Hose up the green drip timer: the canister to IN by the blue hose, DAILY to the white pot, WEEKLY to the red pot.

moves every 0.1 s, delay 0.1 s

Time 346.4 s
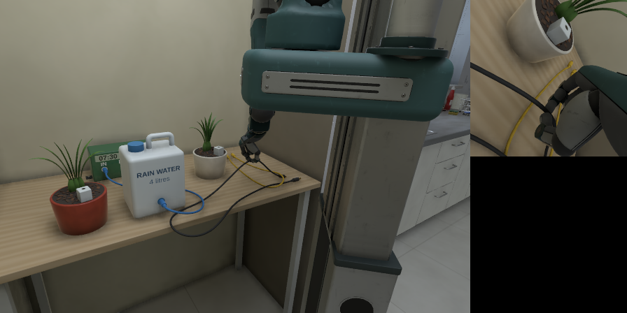C520 R521587488531595507445512583000t518537607i519553608m507545563e522445474

R487459501494496499500t500508496
R484460501496496500500t501509495i502492495
R482461502497496500500i502491495
R479465501497496501500
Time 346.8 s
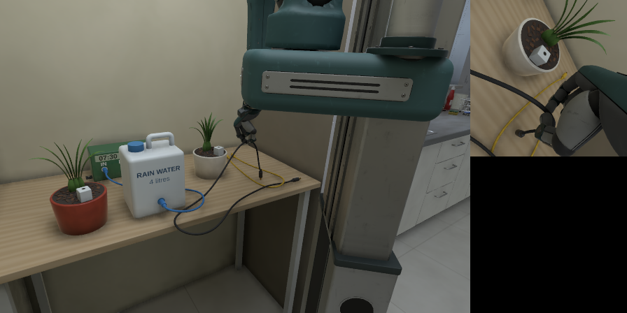C520 R516570488533594502440519578000t518537607i519553608m507545563e519425465

R477469500498497501500t500509495
R480477500499497501500t499507497i498494497
R484484500499497501500t499506497i497495497
R491492500t499504498i498496498
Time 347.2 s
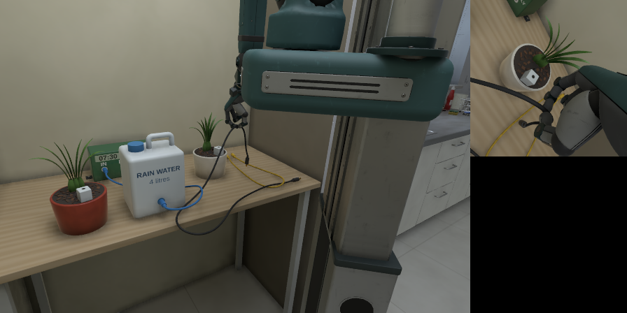C520 R507557488532595501436521574000t519537607i522553608m507545563e515413455

R496497500
Rm500500501
hold
hold
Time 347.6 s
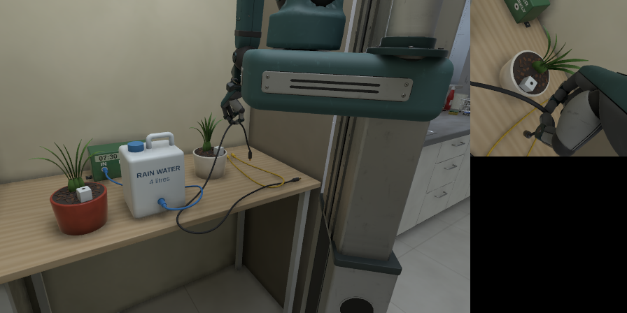C520 R505555487532595501435521573000t518537607i519553608m507545563e514411453

hold
hold
hold
hold
